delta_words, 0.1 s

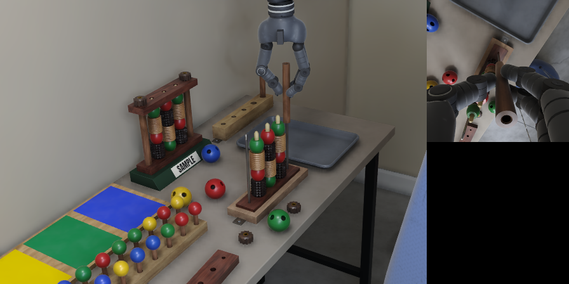R 130 588 1400, 2 100 -2, 98 -2 -18, 5, tips 0 -13 176, 15 13 178, -15 16 177. Base. Camera 840, -3 46 89, 100 7 0

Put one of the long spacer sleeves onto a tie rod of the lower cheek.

R down 43 near 1 tipaway 0 close 5t500503499i500498500m500497499 B500500500
